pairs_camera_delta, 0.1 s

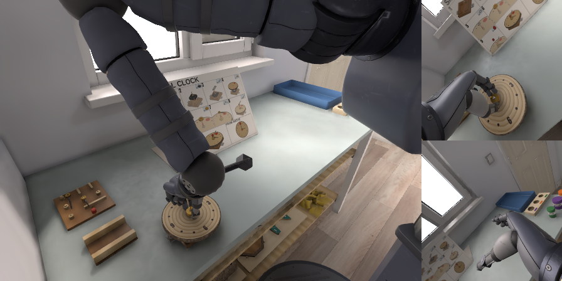R 555 -213 806, -93 14 35, 25 -48 84, 96, tips 15 -12 123, 21 106 124, 4 106 125, -13 107 122, -28 104 102. L -49 168 564, 0 85 52, 48 46 -75, 20, tips 14 -27 125, 24 -62 126, 6 -62 126, -10 -40 66, -21 -39 60. Base. Camera 497, 0 -85 -52

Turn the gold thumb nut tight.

R: position x=+0 y=+0 z=+0 | L: position x=-1 y=+1 z=+1 rotation rx=+0.0 ry=+5.8 rz=+3.5 grip=-17 thumb thumb_x=+2 thumb_y=-13 thumb_z=-4 index index_x=-1 index_y=+6 index_z=-2 middle middle_x=+0 middle_y=+2 middle_z=-2 ring ring_x=+0 ring_y=+0 ring_z=-2 little little_x=+1 little_y=+0 little_z=-2 | base forward=+0 left=+0 turn_left=+0.0
